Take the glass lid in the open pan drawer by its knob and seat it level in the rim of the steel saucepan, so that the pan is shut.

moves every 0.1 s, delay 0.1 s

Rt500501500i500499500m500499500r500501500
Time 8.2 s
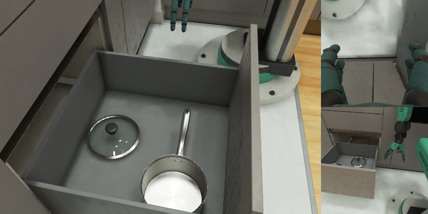C550 R517630459500600500480500402126t518426647i518574647m482574647r482426647e516492458

R497499495499505501500t500512500i500488500m500488500r500512500
R492497487499514502500
R486494477497522503500t500510499i500490499m500490499r500510499
R481493470496528504500t500506499i500490499m500490499r500510499
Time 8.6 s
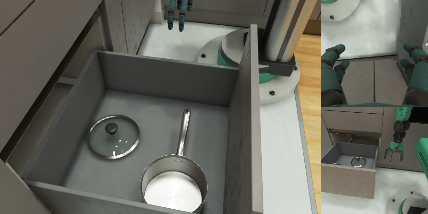C550 R515629456498600499468499405109t518437647i518562647m482562647r482438647e516491458

R476492464494530504500t500505500i500489500m500489500r500511500
R473492458493531504500t500505500i500488500m500488500r500512500
R472491455491531504500t500507500i500488500m500488500r500512500
R472492453490532504500t500508500i500488500m500488500r500512500
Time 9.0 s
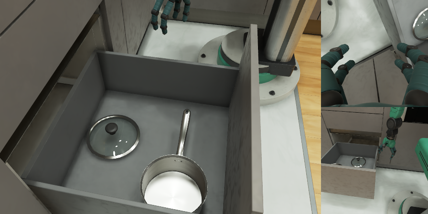C550 R505626441491599493434489426088t518445646i518549647m482549647r482451647e520490454

R471493453489532503500t500509500i500489500m500489500r500511500
R471495454489532502500t500509500i500495500m500495500r500505500
R471495453488532501500t500509500i500496500m500496500r500504500
R471496454487531500500t500509500i500498500m500498500
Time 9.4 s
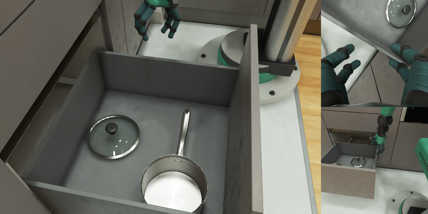C550 R493624422483597485409478464066t518456646i518538647m482538647r482462647e523491449

R471496453486532500500t500502500i500492499m500492499r500508499
R471497453486532499500t500510498i500480496m500480496r500520496
R471497451485532498500t500502500i500501500m500501500r500499500
R470498452485531497500
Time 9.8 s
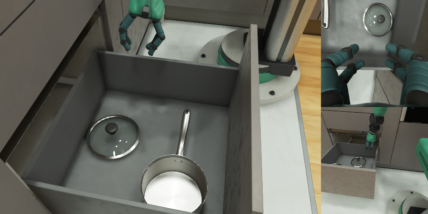C550 R481622404476594476403477510044t518466646i518526645m482526645r482474645e523496445

R472499455485532496500
R475499459485532495500
R481500467487530494500
R486501476488526494500
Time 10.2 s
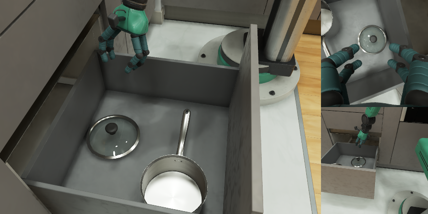C550 R470622387470590469416490553056t518464646i518536646m482536646r482464646e522505440

R491501486491519495500
R496500494
hold
R500500500
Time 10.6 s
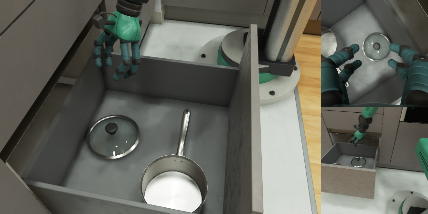C550 R467622382468589467429500570056t518464646i518536646m482536646r482464646e522510438

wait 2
R500503500e500503500
R500508500e500508500
R500515500e500515500
R500520500e500520500
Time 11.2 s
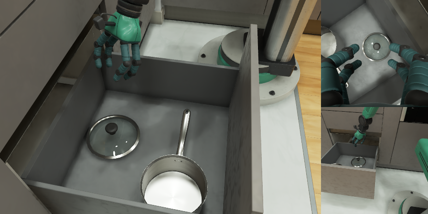C550 R467623382468589467428500570056t518464646i518536646m482536646r482464646e522511438

R500525500e500524500
R500529500e499528499
R500529500e499527499
R500524500e500523500
